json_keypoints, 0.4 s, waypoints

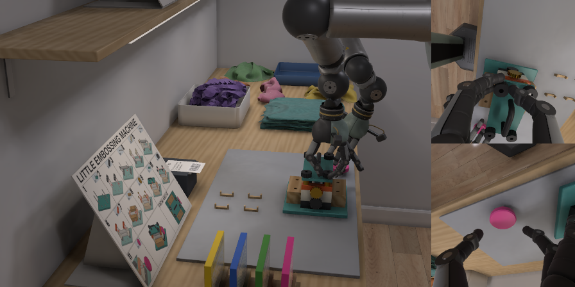R 323 -209 68, 33 -10 -94, 28 96 -1, 70, tips 0 -45 145, 23 103 129, 0 43 147, -23 101 131. L 358 73 134, 1 0 -100, 99 16 1, 22, tips 0 18 144, 23 -6 143, 0 -22 147, -23 -89 140. Base. Camera 337 1568 765, 19 -92 -35, -98 -21 -1
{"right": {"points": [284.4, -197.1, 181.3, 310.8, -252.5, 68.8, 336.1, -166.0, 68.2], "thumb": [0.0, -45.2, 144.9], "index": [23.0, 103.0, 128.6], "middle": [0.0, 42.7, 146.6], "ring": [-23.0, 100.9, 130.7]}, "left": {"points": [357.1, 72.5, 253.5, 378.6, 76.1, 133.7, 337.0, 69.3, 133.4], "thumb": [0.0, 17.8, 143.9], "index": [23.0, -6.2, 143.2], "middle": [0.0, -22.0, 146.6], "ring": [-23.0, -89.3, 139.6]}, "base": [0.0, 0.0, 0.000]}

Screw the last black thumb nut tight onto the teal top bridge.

{"right": {"points": [284.0, -197.4, 180.8, 310.3, -253.0, 68.3, 335.8, -166.2, 67.7], "thumb": [0.0, -44.8, 144.9], "index": [23.0, 102.4, 128.9], "middle": [0.0, 43.1, 146.6], "ring": [-23.0, 103.0, 128.8]}, "left": {"points": [356.7, 69.7, 253.0, 366.5, 59.6, 133.1, 347.9, 79.0, 133.0], "thumb": [0.0, 8.9, 140.5], "index": [23.0, -6.0, 143.2], "middle": [0.0, -8.9, 143.6], "ring": [-23.0, -82.8, 143.4]}, "base": [0.1, 0.0, 0.000]}
